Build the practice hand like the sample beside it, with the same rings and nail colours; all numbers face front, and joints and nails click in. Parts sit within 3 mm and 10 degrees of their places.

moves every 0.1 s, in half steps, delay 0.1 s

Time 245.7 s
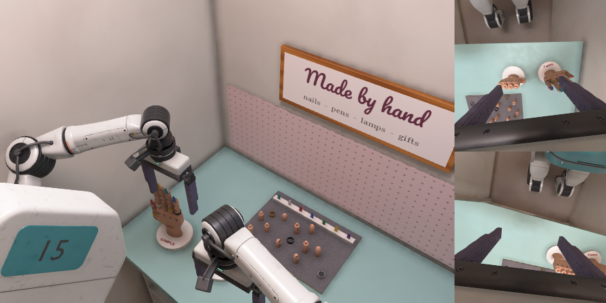C543 R489714358500600500417500556128e534658298 L451708426500600500417500556128e378654416

hold
L504494501501500498500
L518470504507498494500
L540430506515496488500e520466473
L563386504522494480500e531446452
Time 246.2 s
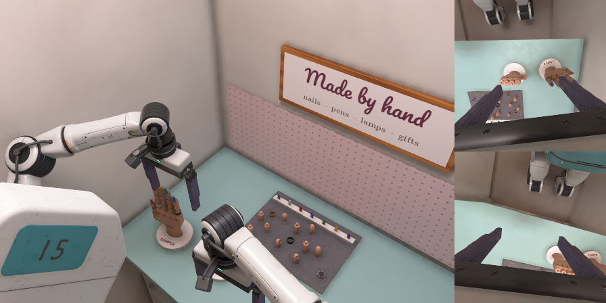C543 R489714358500600500417500556128e534658298 L454703427503600503417501555128e378653415

L575352493529494474500e534436436
L575330481531494469500e535432421
L571322464531494467500e532434412
L558332451531494469500e528444412
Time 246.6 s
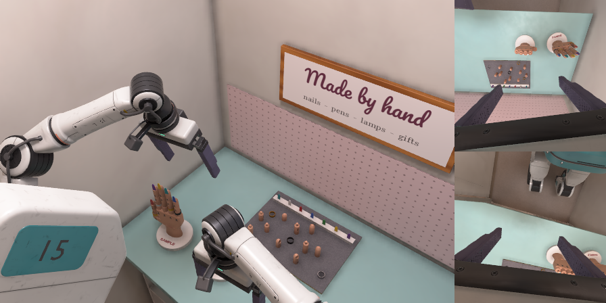C543 R489714358500600500417500556128e534658298 L470669424523594524415507552128e386640401

L545358448525496473500e521458420
L529398457518498479500
L516442474511498487500
L506478489505500493500
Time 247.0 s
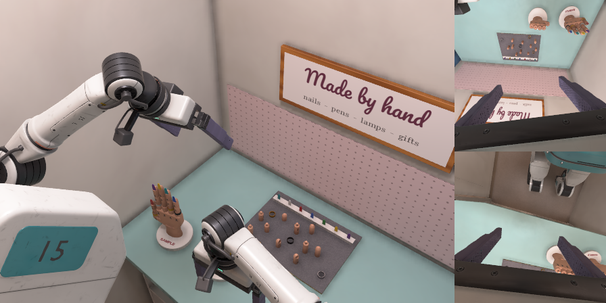C543 R489714357500600500417500556128e534658298 L478641413538583540415514551128e392630384

hold
hold
hold
B500500501
B504500508
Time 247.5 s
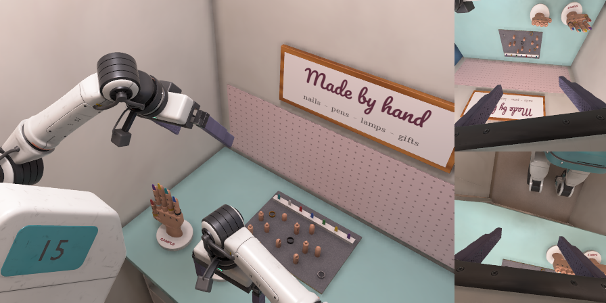C543 R489714358500600500417500556128e534658298 L478640413540582541416515552128e391629382

L499500502 B510500520
B517501535
L500502506 B523501548
R499500504 B527501558
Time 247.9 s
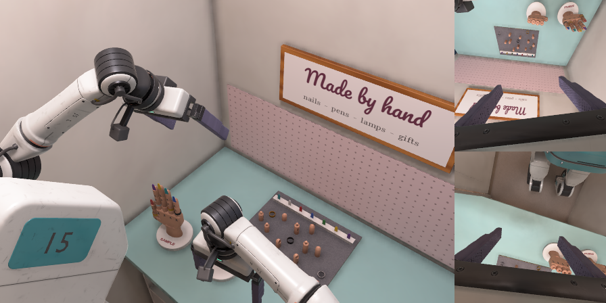C543 R488714365500600500414500551128e536658309 L474640420537582544413515547128e389629385

B531502565
B533502569
L497502503 B533502570
B532502568
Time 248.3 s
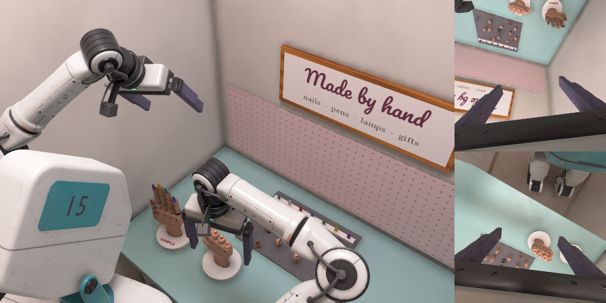C543 R482714392500600500406500533128e540658345 L457640442528582550405515528128e380629391

R498500499 L499498497 B529502563
B525502554
B520501543
B514500530
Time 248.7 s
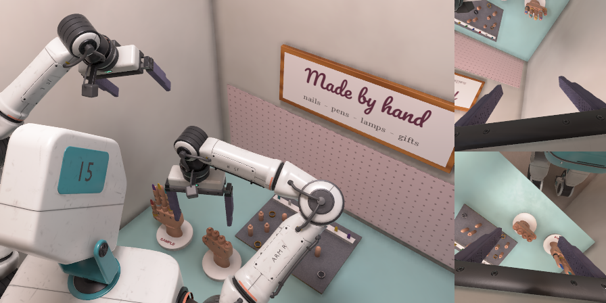C543 R470714416500600500401500514128e536658382 L436640461518582554402515509128e371629395

R503500497 L503500497 B507500516
L505498498
L503498497
hold
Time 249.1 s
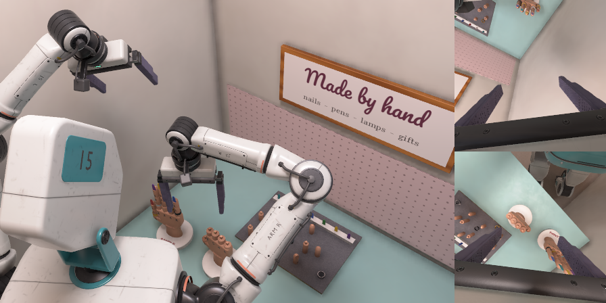C543 R466714422500600500400500508128e534658392 L429640465514582555401515504128e368629396

hold
hold
R512502507
R527506514500502500500
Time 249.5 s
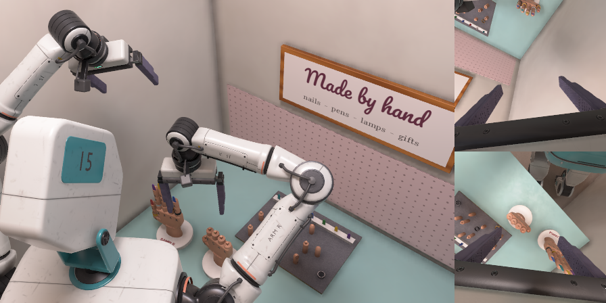C543 R466714422500600500400500508128e534658392 L429640465514582555401515504128e368629395

R549520524504506500500
R569534534509514499500
R583552541516526497500
R592566545524536494500e551542453
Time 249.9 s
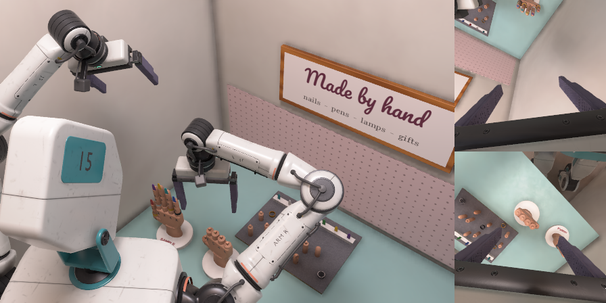C543 R476718427500600503401500514128e540664388 L429640465514582555401515504128e368629396

R595574543527542491500e546540451
R596574542528544489500
R595576537526544486500
R596578533524544486500
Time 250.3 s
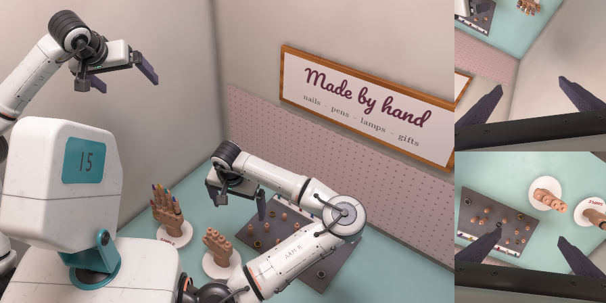C543 R497734437510597521410500543128e551674378 L429640465514582555401515504128e368629396

R598578530523544483500
R597574527520540482500
R590564522514530486500e508522490
R579552518510518491500
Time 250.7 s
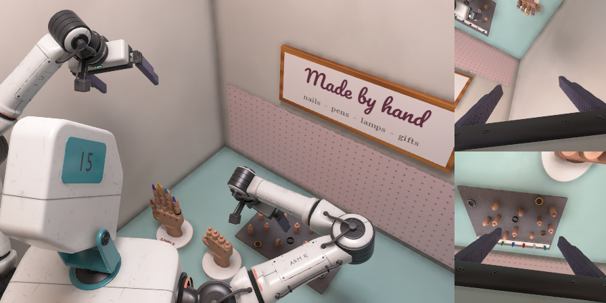C543 R519751443530591530429500570128e555683374 L429640465514582555401515504128e368629395

R555534512506508496500
R534520506
R516508504
R504500501501500498500
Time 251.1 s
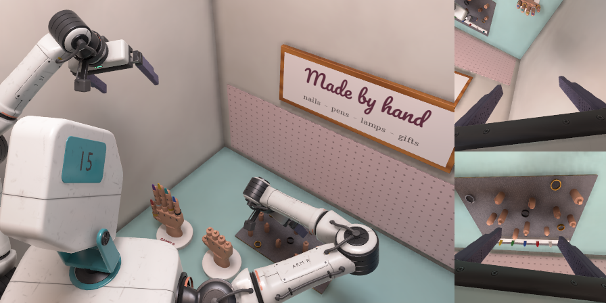C543 R532760446536588531435500576128e557687370 L429640465514582555401515504128e368629396

hold
hold
R489500502499502502460
R477502504496506505460
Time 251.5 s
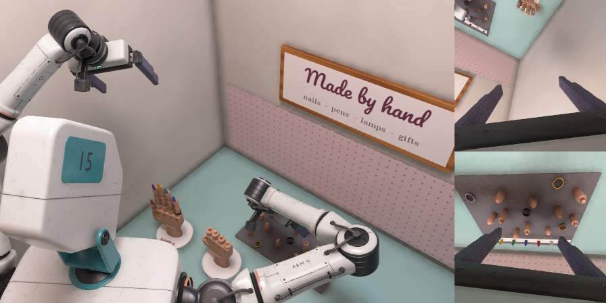C543 R533760446537588531435500576128e557687370 L429640465514582555401515504128e368629396

R461506507489516513460
R445508505483530524460
R430510504478542537460
R423512506477548545460
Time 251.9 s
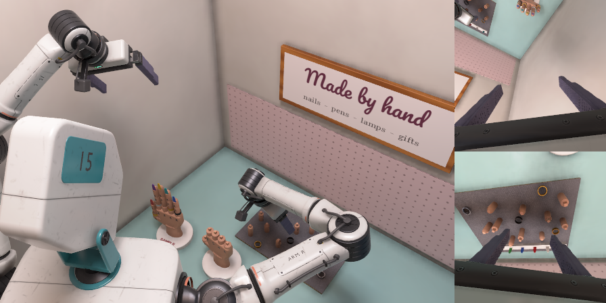C543 R524761447531593520446500584088e553684379 L429640465514582555401515504128e368629396

R426510509483544541460
R435508510489536534465
R452506508494520521500e490500516
R472504507499508508500
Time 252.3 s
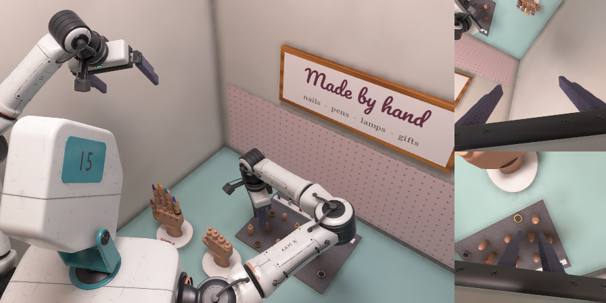C543 R508763449504600500477501597030e548685388 L429640465514582555401515504128e368629396

R488502504501502503500
hold
hold
hold
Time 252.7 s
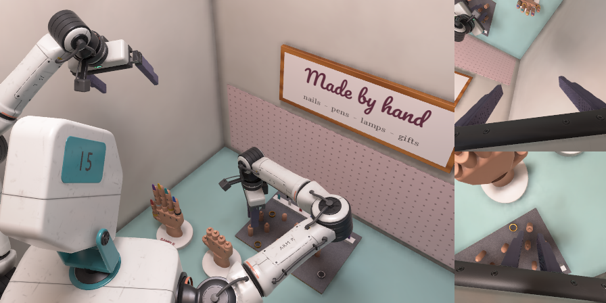C543 R504764450500600500480500598030e547685390 L429640465514582555401515504128e368629396

R502496507500506500500
R505492515500516500500
R508492520500532500500
R509494521500550500500
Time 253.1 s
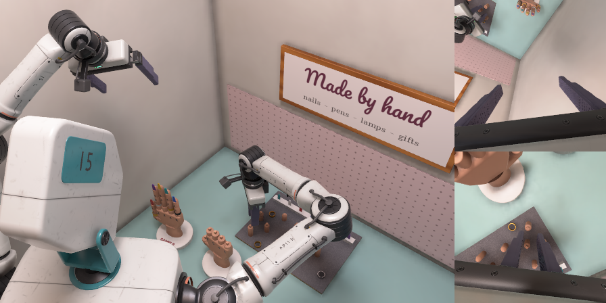C543 R505763452500600500486500599030e547685390 L429640465514582555401515504128e368629396

R509498522500566500500
R510498525500576500500
R510500525500580500500e489492513
R510502525501582498500
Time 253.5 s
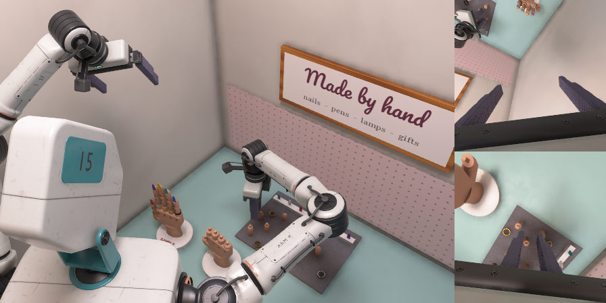C543 R507762457500600499533501594030e545684393 L429640465514582555401515504128e368629396

R510502525501582498500
R511504523500580500500
R509504522502570501500
R509504522503558499500
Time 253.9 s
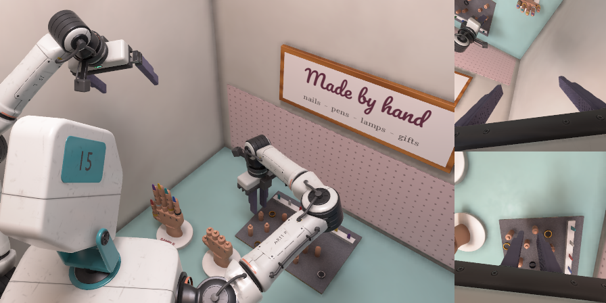C543 R510763462500600499582501557030e542684396 L429640465514582555401515504128e368629396

R509506521501540498500
R506506517500520500500
R503502510500508500500
hold
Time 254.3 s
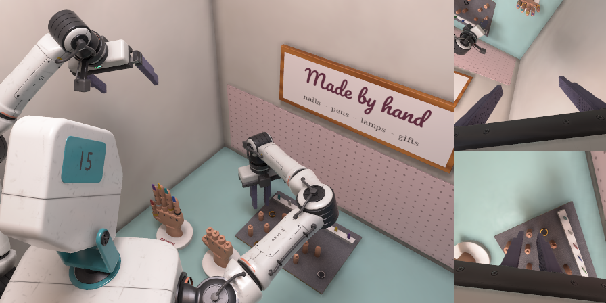C543 R511764467500600500596500528030e540684398 L429640465514582555401515504128e368629396

hold
hold
R502500494500490500483
R506500485500476500500
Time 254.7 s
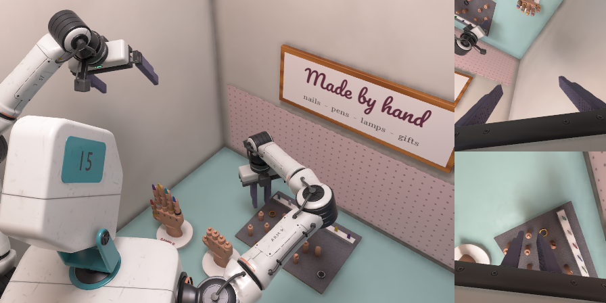C543 R511764467500600500596500528030e540684399 L429640465514582555401515504128e368629396

R507498481500452500500e513494483
R505498481500428500500
R505498481500416500500
R504498482500410500500
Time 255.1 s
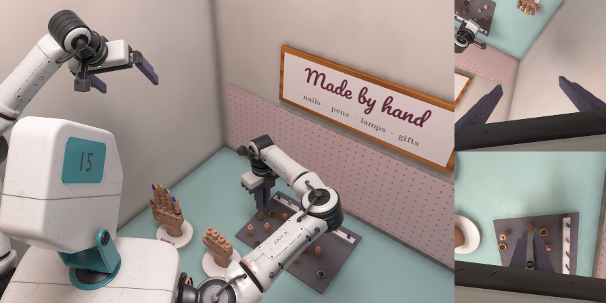C543 R513763463500600500576500566013e543684395 L429640465514582555401515504128e368629396

R504500484499408502500
R504500484498408499500
R504500482500408500500e509498488
R504502482500408500500
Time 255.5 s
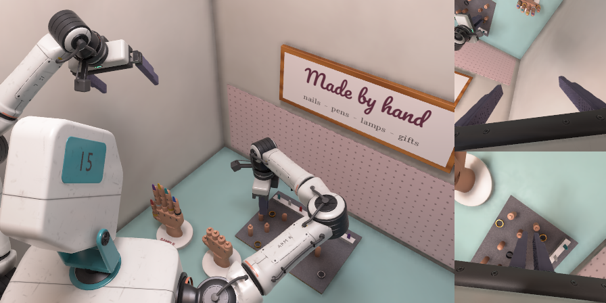C543 R514763459500600500515500599013e545686392 L429640465514582555401515504128e368629396

R504502484500408500500
R504502484498406499500
R504504484498406499500
R504506484500408500500
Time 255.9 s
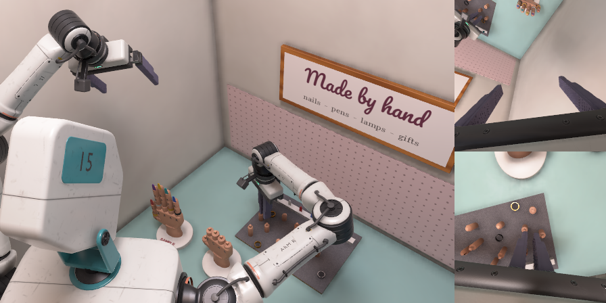C543 R514764455500600500446500584013e548686389 L429640465514582555401515504128e368629395

R506510485500408500500e509502486
R505514487500412500500e505500493
R503524491500430500500
R501534492500452500500
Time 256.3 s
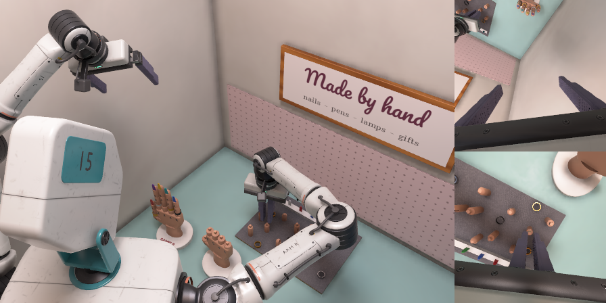C543 R515766452500600501405500532013e550687386 L429640465514582555401515504128e368629396

R500534496500474500500
R500524500500492500487
R500514500
hold
